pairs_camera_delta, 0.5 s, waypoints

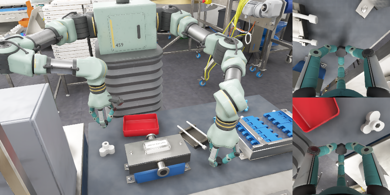R -175 100 859, 4 85 53, -79 35 -51, 27, tips 0 -22 146, 19 10 146, -19 11 146. L 246 211 709, 4 85 52, 97 9 -23, 27, tips 0 21 146, 19 -11 146, -19 -11 146. Base. Camera 590, -4 -85 -52

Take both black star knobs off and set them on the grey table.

R: position x=+2 y=+34 z=+21 rotation rx=-0.1 ry=-0.1 rz=-0.1 grip=-15 thumb thumb_x=+0 thumb_y=+12 thumb_z=-5 index index_x=-14 index_y=-9 index_z=-7 middle middle_x=+15 middle_y=-8 middle_z=-7 | L: position x=+0 y=+4 z=+3 rotation rx=-0.1 ry=+0.0 rz=+0.0 grip=-15 thumb thumb_x=+0 thumb_y=-12 thumb_z=-6 index index_x=-16 index_y=+9 index_z=-8 middle middle_x=+15 middle_y=+8 middle_z=-7
